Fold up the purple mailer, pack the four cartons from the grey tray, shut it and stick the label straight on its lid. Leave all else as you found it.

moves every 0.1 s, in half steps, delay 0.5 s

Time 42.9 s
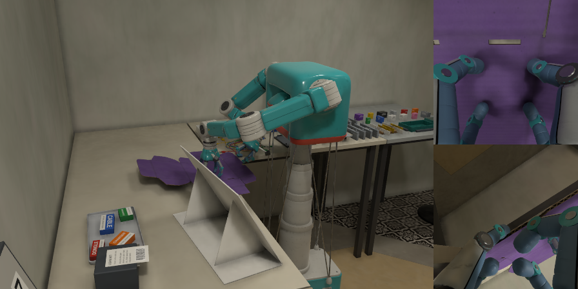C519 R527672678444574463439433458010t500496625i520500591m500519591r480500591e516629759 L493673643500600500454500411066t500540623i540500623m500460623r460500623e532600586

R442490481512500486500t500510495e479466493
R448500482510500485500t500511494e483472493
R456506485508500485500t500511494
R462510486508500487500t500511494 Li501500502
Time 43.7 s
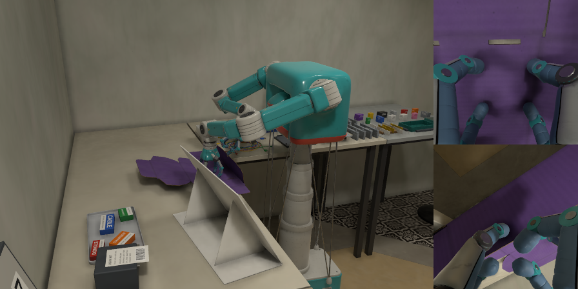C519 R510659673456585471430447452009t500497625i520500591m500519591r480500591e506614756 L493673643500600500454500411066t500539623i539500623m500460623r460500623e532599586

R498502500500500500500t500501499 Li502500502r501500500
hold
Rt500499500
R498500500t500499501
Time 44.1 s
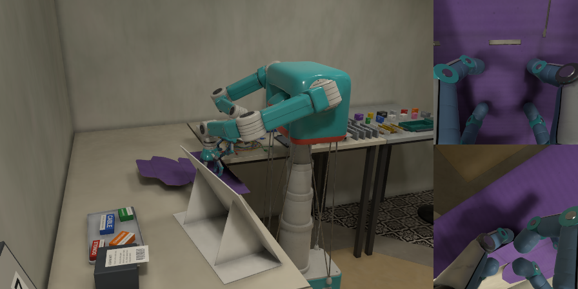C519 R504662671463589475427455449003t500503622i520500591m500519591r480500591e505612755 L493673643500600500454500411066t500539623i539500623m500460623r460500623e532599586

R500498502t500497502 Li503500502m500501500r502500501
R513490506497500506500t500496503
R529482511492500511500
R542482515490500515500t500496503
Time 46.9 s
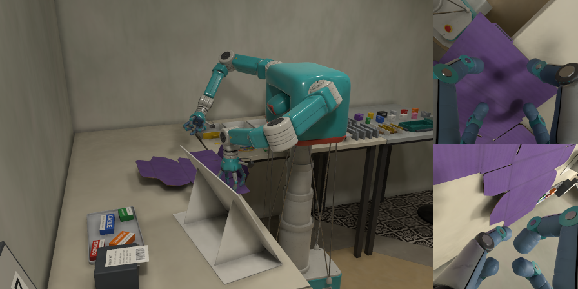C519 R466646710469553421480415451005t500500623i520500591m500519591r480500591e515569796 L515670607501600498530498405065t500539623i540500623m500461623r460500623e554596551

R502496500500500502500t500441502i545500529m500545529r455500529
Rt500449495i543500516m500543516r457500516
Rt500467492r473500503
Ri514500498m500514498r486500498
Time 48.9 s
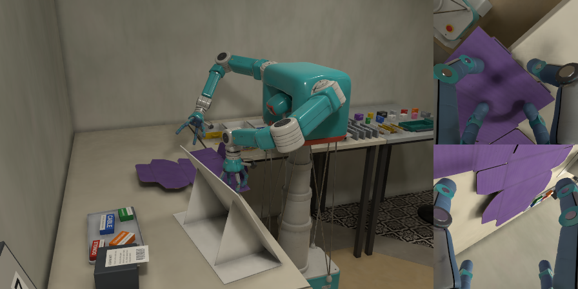C519 R465646706471553420482415450126t500427623i573500623m500573623r427500623e510571797 L517670605501600498534498406065t500539623i540500623m500461623r460500623e560597551

R504496509500502500500 L496496505
hold
R502498501
hold
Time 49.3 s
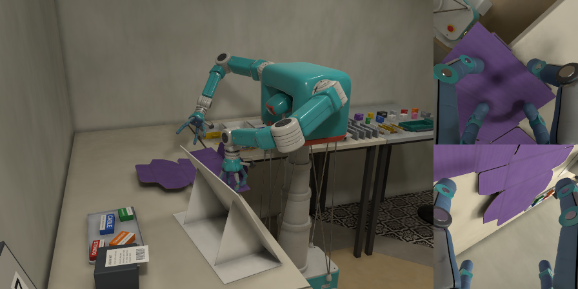C519 R465646708470553421481415450126t500427623i573500623m500573623r427500623e512572800 L516670606501600498532498405065t500539623i540500623m500461623r460500623e559597553

hold
R501498502 L502498501500502500500
hold
R500498500t500502500i498500500m500498500r502500500 L502498501500500500500t500502500i501500500m500498500r498500500 B500500500
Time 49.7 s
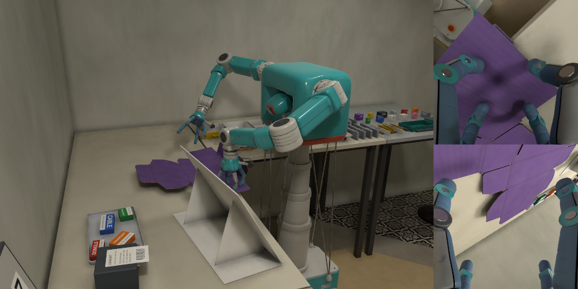C519 R466645710469553421480415450126t500427623i573500623m500573623r427500623e513572801 L515670607501600498531498405065t500539623i540500623m500461623r460500623e559597554

R479504492503494511500t500511500i490500500m500489500r510500500 L501498502500498500500t500510500i510500500m500490500r490500500
R450512480506484524500t500512500i488500500m500488500r512500500 L500498506499496502500t500517500i517500500m500483500r483500500
R428518474507478533500t500511500i489500500m500489500r511500500 L498500506m500485500
R424520473509478536500t500507500i489500500m500490500r511500500 L499500502502498501500r491500500
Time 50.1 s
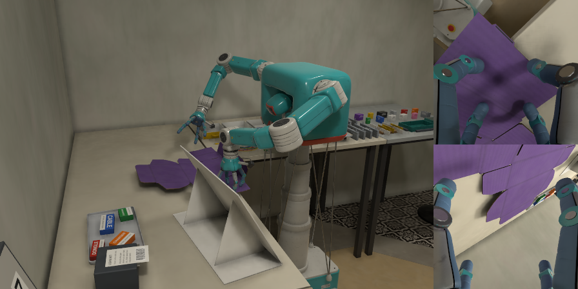C519 R466646710469553421480415450126t500427623i573500623m500573623r427500623e513572801 L515670607501600498531498405065t500539623i540500623m500461623r460500623e559597554

R428518474509478534500t500506500i489500500m500489500r511500500
R428518474509478534500t500505500i489500500m500489500r511500500 L502496501500500500500
R427518472509478536500t500505500i496500500m500491500r504500500
R427520472509478536500t500506500i496500500m500496500r504500500
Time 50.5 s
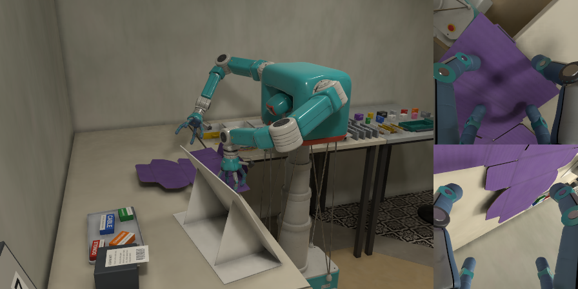C519 R458648707469552420495415447110t500438623i562500624m500562624r438500624e506574795 L515670608500600498532498405089t500552623i551500624m500450623r449500623e559598554

R428520474509480534500t500507500i496500500m500497500r503500500 L502506501
R431522473507480533500t500503500i489500499m500490499r511500499 L502518501
R441530465507484527500t500497500i500500499m500500499r500500499 L502524501
R455540459507490519500t500500499i497500500m500497500r504500500 L502526501
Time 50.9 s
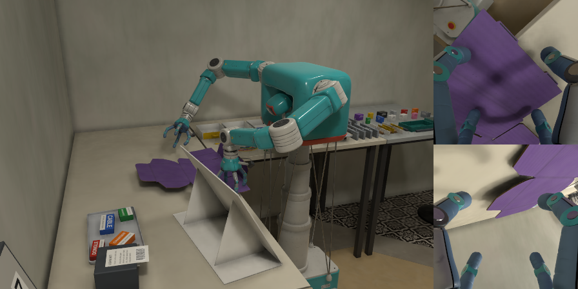C519 R442652700469549418526422443091t500446623i550500624m500550624r450500624e497579782 L515670608501600498533498406099t500556623i556500623m500444623r444500623e559598554

R475530468506496510500t500503500i503500500m500504500r497500500 L502522499
R491512487t500504500 L502522499
Lm500498501
R498498501
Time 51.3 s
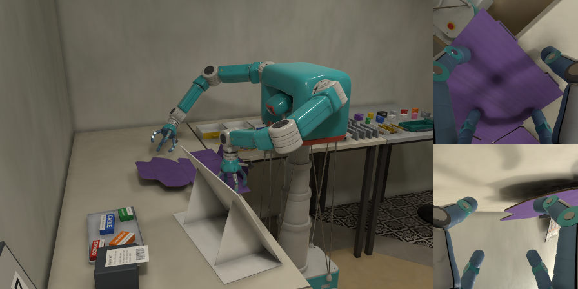C519 R426658694470546416554436445078t500452623i544500623m500543623r456500623e491589766 L515673608501600499533498406099t500557623i557500623m500444623r444500623e559599555

R498498499500500500500 Lr499500501
Li499500501
Lm500497501
Li499500502
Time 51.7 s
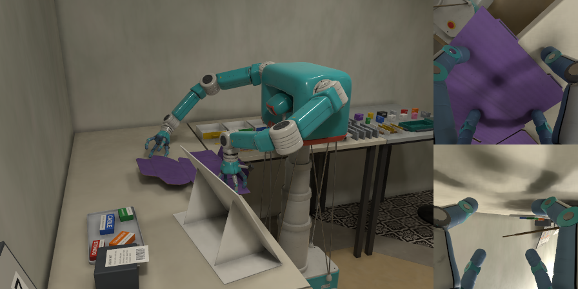C519 R422663688470547417559441445079t500453623i545500623m500546623r455500623e490594759 L515674608500600500532500405099t500557623i557500622m500444623r444500623e559600555

hold
R494500498
Lm500496500
hold
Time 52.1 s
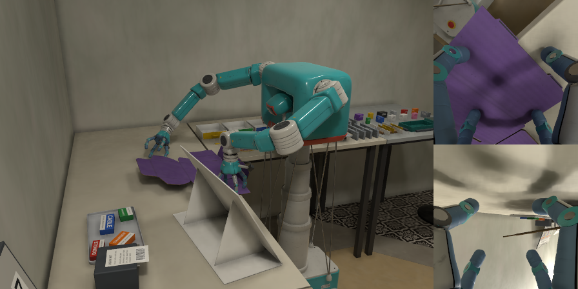C519 R422663688470547417559441445079t500454623i546500623m500546623r454500623e490594759 L515674608500600500532500405099t500557623i557500622m500444623r444500623e559600555

Lr498500501
hold
R502496484499500504500 Lm500495500
R511488437496498514500
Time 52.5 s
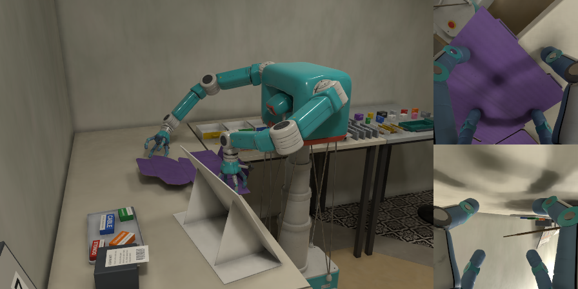C519 R422663688470547417559441445079t500454623i546500623m500546623r454500623e490595759 L515674608500600500532500405099t500557623i557500623m500444623r444500623e559600555

R515470409489492518500e497510474
R505430435473482513500
R498400479466476503500 Li498500501r497500500
R512398503477474492500
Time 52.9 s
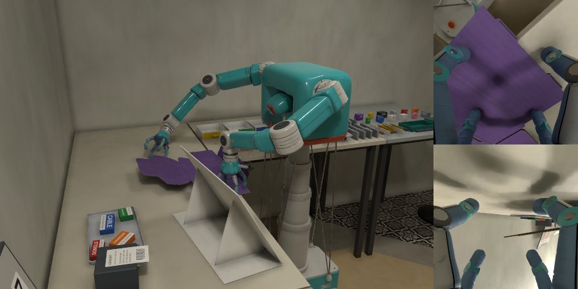C519 R422663688470547417560441445079t500454623i546500623m500546623r454500623e490595759 L515673608500600500532500405099t500557623i557500623m500444623r444500623e559600555

R535406508492472490500 Lm500497499r496500500
R560410508503468497500
R575420506507468506500
R573440506507472512500
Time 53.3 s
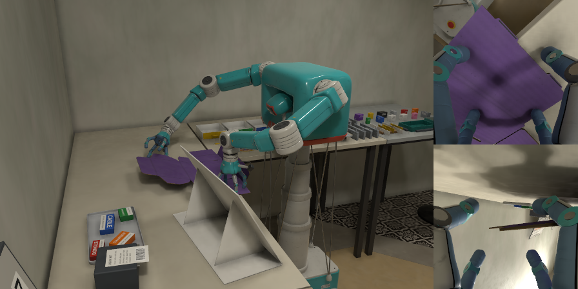C519 R424652674474531409570441460079t500454623i546500623m500546623r454500623e489594756 L515673608500600500532500405101t500557623i558500623m500442624r444500623e559600555

R566460508505476514500 Li497500501r495500500
R564466509504478516500e511456528
R564470509502480515500 Lm500498501
R565478512501482513500
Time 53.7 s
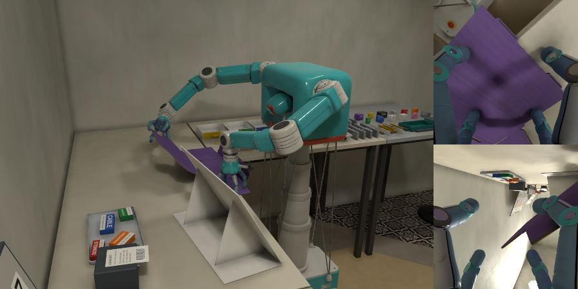C519 R434631676496528404575437479079t500454623i546500623m500546623r454500623e489578764 L515673608500600500532500405101t500557623i558500623m500442623r444500623e559600555

R566488516501484513500
R566490516500484515500i500500501 Lr495500500
R576496519500484515500 Li496500501
R599512525501480519500 Lm500499500
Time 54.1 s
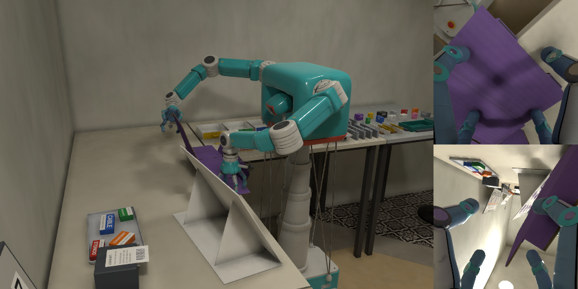C519 R450622677509532406585448491079t500454623i546500623m500546623r454500623e492568772 L515673608500600500532500405101t500557623i558500623m500442622r444500623e559600555

R616530532500476521500e529498545 Lr494500499
R609544532503474519500
R594556528508474515500i501500499
R576566525513474514500 Lr495500500
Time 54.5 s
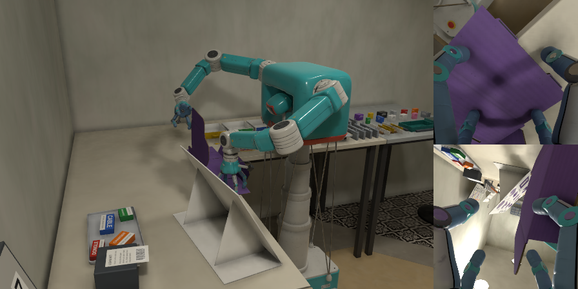C519 R465620681517534407591458501079t500454623i546500623m500546623r454500623e497564780 L515674608500600500532500405101t500557623i557500623m500442623r444500623e559600555

R559560518511478511500 Lm500501500
R531534508507488506500 Lm500501501
Ri503500500
Ri504500500
